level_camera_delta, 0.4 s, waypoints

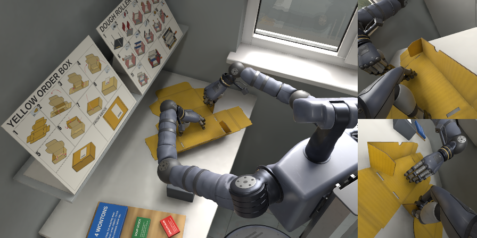R 160 1235 1160, -11 97 22, -84 3 -55, 0, tips 16 40 124, 22 53 126, 4 51 124, -13 47 122, -27 49 109. L 61 1271 1019, 1 100 4, -93 3 -37, 96, tips 15 11 123, 21 -106 124, 4 -106 125, -13 -107 122, -28 -104 102. Base. Camera 1286, 0 76 65, 100 0 0

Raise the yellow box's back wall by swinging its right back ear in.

R507498484512500504500t504533483i497476489m501495497r501495497l500500500 L498527497495499504500t506497501i500500500m498498502r500500500 B500500500
